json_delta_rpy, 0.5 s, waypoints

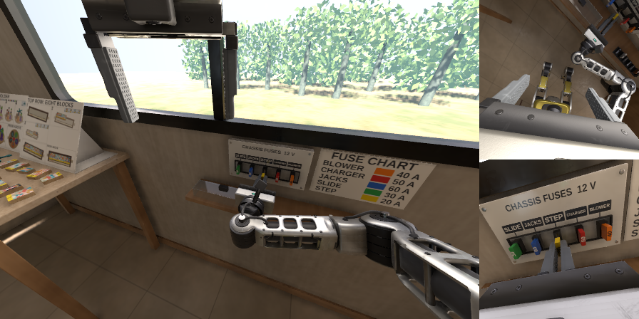R 553 -143 122, 89 -45 0, -45 -89 0, 8. L 340 36 411, 0 0 -100, 0 -100 0, 110. Base. Camera 130 -11 459, 85 -11 -51, -12 -99 0

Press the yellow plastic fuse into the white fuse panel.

{"right": {"position": {"x": 15.7, "y": -7.1, "z": -0.1}, "grip": 0.00}, "base": {"forward": 0.1, "left": 0.0, "turn_left": 0.0}}
